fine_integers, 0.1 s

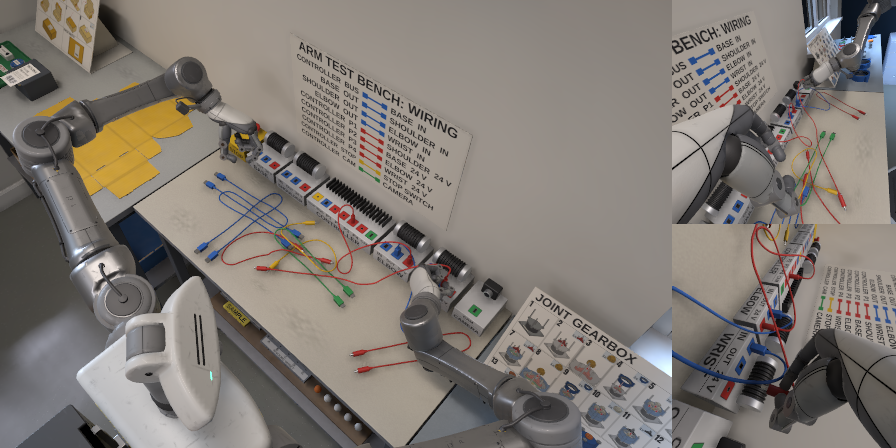R 696 -102 933, 84 -25 -49, 29 96 0, 0, tips 18 40 122, 19 61 123, 7 48 68, -11 46 60. L 522 419 1123, -25 -23 -94, -68 74 0, 10, tips 17 -32 122, 18 -70 123, 7 -47 80, -11 -43 71. Base. Camera 6 -367 2058, 45 41 -79, 68 -74 0
69607,-10241,93311,3028,20607,-1801,0,1787,3961,12209,1893,6079,12341,690,4836,6783,-1083,4642,5970,52207,41919,112257,10216,-26173,1803,961,1673,-3247,12182,1795,-6974,12311,686,-4682,7994,-1110,-4332,7132,0,0,0

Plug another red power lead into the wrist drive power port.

71407,-10967,90561,3106,20474,-1807,0,2037,6812,10658,2518,3579,10595,689,4884,6749,-1084,4635,5968,52173,41972,112193,10207,-26163,1823,997,1705,-3240,12180,1804,-6930,12311,677,-4672,7932,-1112,-4331,7140,-1,-19,-1
